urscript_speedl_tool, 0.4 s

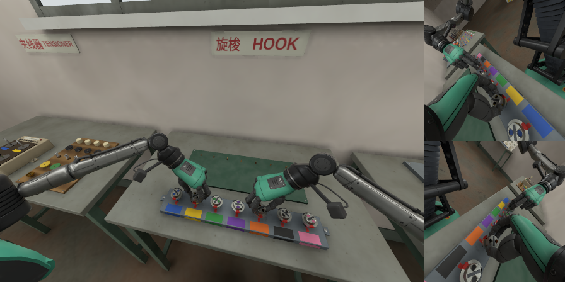R 148 455 231, -3 100 3, -100 -3 -1, 23, tips 15 28 124, 24 65 125, 6 67 125, -10 43 56, -22 42 51. L -65 455 277, 4 100 2, -91 3 42, 23, tips 15 -28 124, 23 -66 125, 6 -67 125, -11 -43 56, -22 -42 51. Base. Camera 525, -1 62 78, 100 2 0

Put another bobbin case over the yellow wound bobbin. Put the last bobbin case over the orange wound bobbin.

speedl(in_tool([0.001, 0.001, 0.003, 0.03, 0.04, 0.00]), a=5) # right
rq_move(233) # right
set_thumb([-0.002, -0.001, 0.000]) # right
set_index([-0.001, -0.003, -0.001]) # right
set_middle([0.001, 0.000, -0.001]) # right
set_ring([0.000, 0.000, 0.000]) # right
set_little([0.000, 0.000, 0.000]) # right
speedl(in_tool([0.000, 0.000, 0.000, -0.04, 0.03, -0.01]), a=5) # left
rq_move(233) # left
set_thumb([0.000, 0.000, 0.000]) # left
set_index([0.000, 0.000, 0.000]) # left
set_middle([0.000, 0.000, 0.000]) # left
set_ring([0.000, 0.000, 0.000]) # left
set_little([0.000, 0.000, 0.000]) # left
set_base([0.000, 0.000, 0.000])
